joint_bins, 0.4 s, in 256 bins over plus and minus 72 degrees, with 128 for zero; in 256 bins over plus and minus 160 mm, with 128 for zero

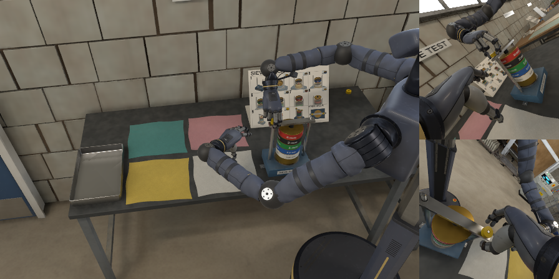R joints 85 7 -94 62 126 -81 -89, 503 53 286, 0 0 -100, -75 66 0, 45, tips 15 17 124, 24 77 126, 6 77 125, -10 40 66, -21 39 59. L joints 38 36 -29 63 117 -84 -89, 553 205 223, 2 -57 -82, -3 82 -58, 96, tips 15 12 123, 21 -106 124, 4 -106 125, -13 -107 122, -28 -104 102. Torso joints 805. Base. Camera -143 1088 1324, 51 -51 -69, -73 -69 -3

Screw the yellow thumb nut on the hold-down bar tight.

128 128 128 128 128 128 128 82 128 134 128 129 120 128 128 121 128 128 128 128 128 128 128 128 128 128 128 128 128 128 255 128 128 128 128 128 128 128 128 128 128 128 128 128 128 128 128 128 128 128
